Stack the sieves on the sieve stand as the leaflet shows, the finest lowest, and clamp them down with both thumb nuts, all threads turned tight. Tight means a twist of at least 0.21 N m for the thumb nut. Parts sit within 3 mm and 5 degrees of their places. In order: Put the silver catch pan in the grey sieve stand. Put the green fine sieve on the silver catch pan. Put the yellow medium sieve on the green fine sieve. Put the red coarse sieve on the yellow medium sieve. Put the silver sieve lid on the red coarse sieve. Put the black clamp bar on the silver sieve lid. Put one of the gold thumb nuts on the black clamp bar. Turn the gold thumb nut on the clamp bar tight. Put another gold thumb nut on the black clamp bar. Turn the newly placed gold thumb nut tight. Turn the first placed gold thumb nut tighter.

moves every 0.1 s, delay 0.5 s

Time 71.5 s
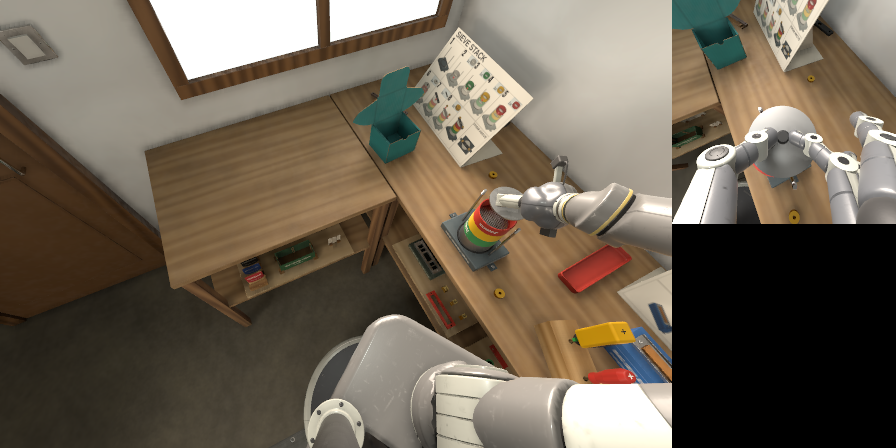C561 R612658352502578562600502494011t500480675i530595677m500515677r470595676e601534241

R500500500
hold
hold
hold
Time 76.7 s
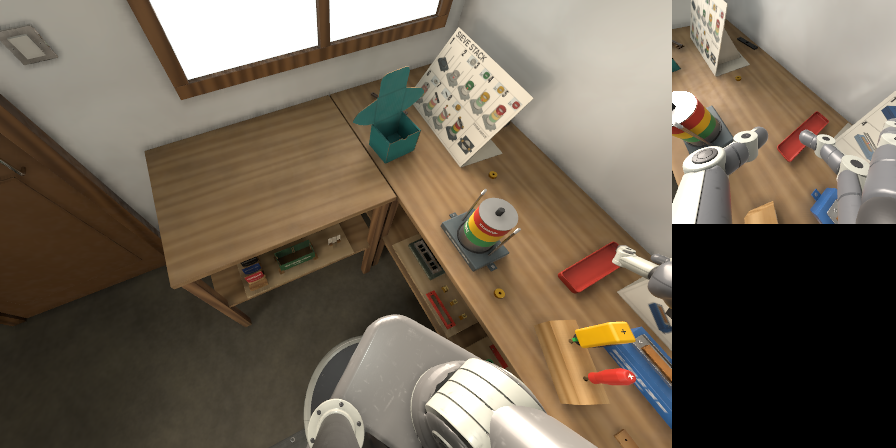C561 R665648310527564572595494469040t500467675i530624657m500530678r470623658e602553188

Ri500490506m500494500r500490506
Ri500490506m500493499r500489506
Ri500489506m500492499r500489505
Ri500489505m500493499r500489505
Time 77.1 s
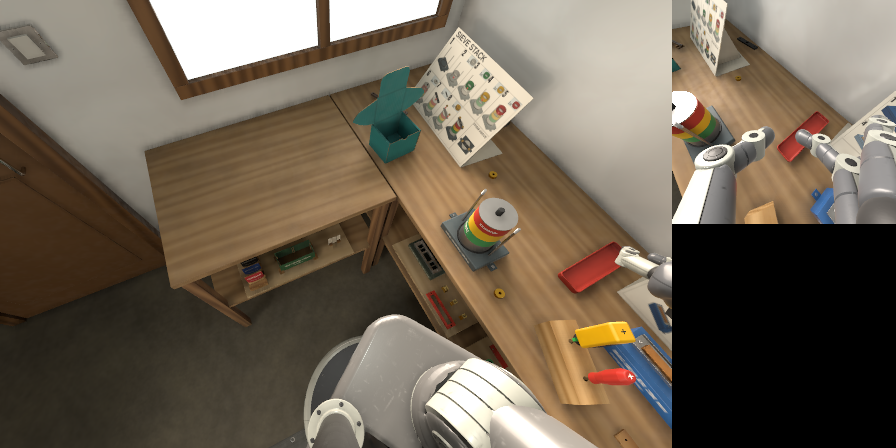C561 R665648310527564572595494469027t500475677i530613667m500526679r470612667e602553188

Ri500489505r500489505
Ri500489504r500489504 B500500501
Ri500489504r500489504 B500500507
Ri500489504r500489504 B500500519
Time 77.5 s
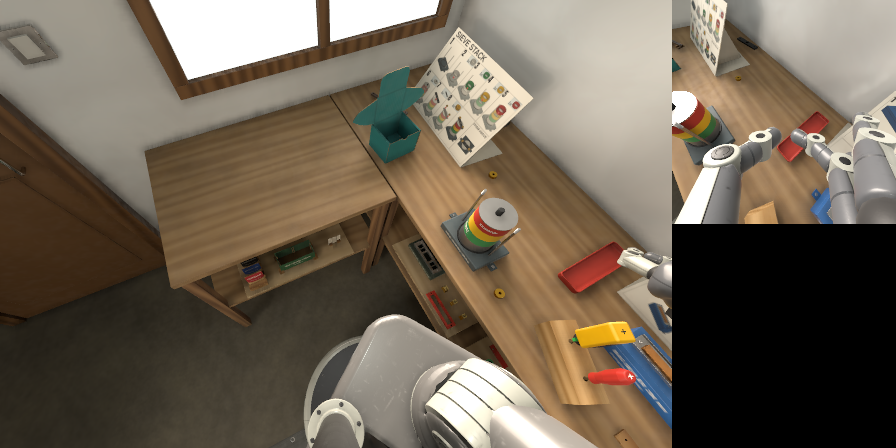C561 R665648310527564572595494469010t500485676i530596677m500518679r470598676e602553188

Ri500488503r500489503 B500500533
R499500501i500488503r500488503 B500500546
Ri500488503r500488503 B500500556
R499500501i500488502r500488502 B500500564
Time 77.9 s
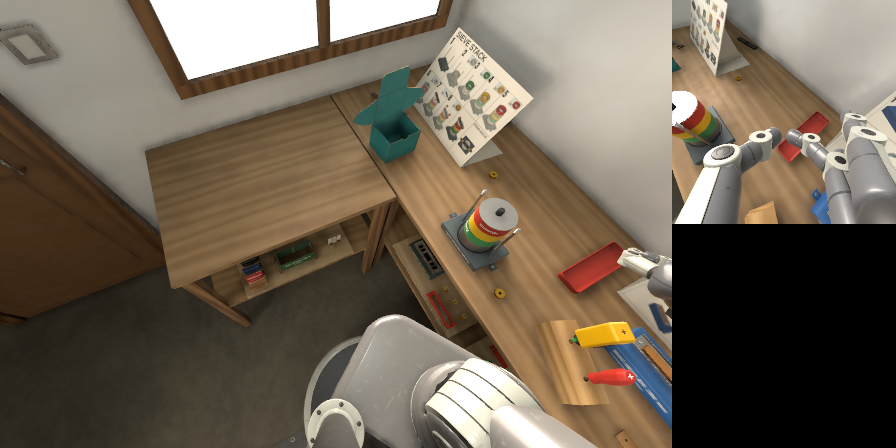C561 R665648310527564572595494469004t500485676i530585682m500513678r470586681e602553188

Ri500488502r500488502 B500500569
Ri500488502r500488501 B500500572
Ri500488501r500488501 B500500573
Ri500489501r500488501 B500500570
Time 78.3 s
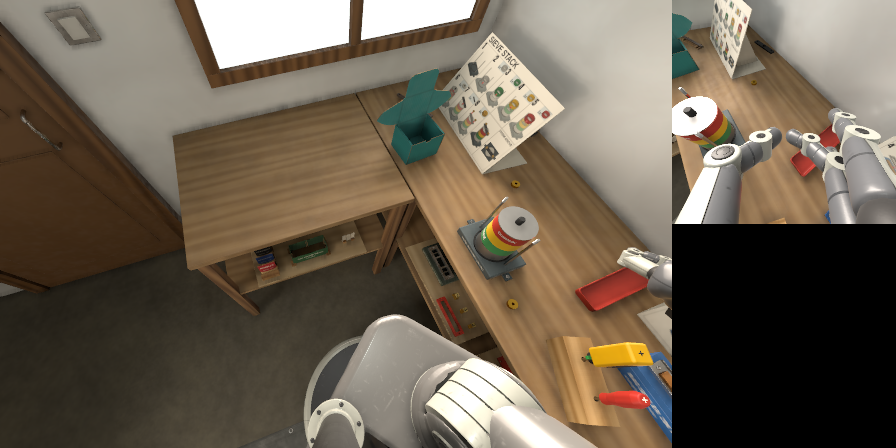C561 R665648310527564572595494469004t500485676i530569687m500513678r470571685e601553187

Rr500488500 B500500565
Ri500494500r500488500 B500500558
Rr500488500 B500500548
Rr500488499 B500500536
